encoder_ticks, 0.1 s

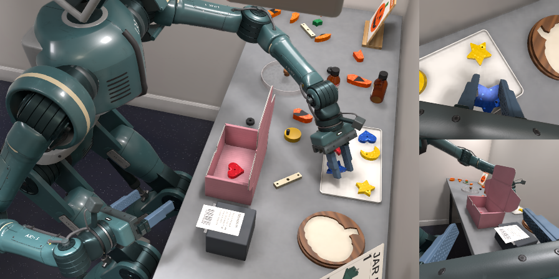R joints -31 25 38 129 -58 80 -94, 281 -243 164, 38 92 -7, 84 -32 43, 110. L joints 74 28 -83 69 -108 52 9, 652 111 42, 45 -30 -84, -56 -83 0, 33. Torso joints 260. Base. Camera 662 -921 1127, -24 66 -71, 94 35 1
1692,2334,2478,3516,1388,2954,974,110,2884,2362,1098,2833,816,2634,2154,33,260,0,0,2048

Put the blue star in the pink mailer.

1692,2334,2479,3517,1387,2954,974,110,2925,2415,1110,2927,813,2691,2213,25,260,0,0,2048
